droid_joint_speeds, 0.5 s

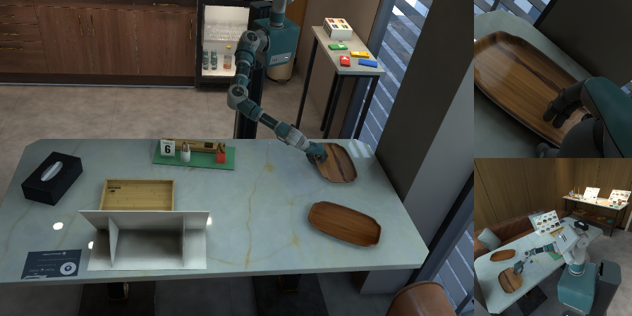R joints 61 39 -75 68 117 -42 -64, 639 -91 780, 12 25 -96, 39 88 27, 26, tips 15 26 123, 24 67 125, 6 67 125, -10 40 64, -22 39 58. Torso joints 645. Base. Camera 1729 -1334 2065, -63 45 -64, 51 85 9

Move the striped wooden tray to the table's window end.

[0.19, 0.10, -0.07, 0.19, -0.04, -0.04, 0.23, 0.88, 0.002, 0.038, -0.007, -0.002, -0.013, -0.002, 0.000, -0.011, -0.004, 0.000, 0.000, -0.005, 0.001, 0.000, -0.004, -0.001, 0.000, 0.000, 0.000]
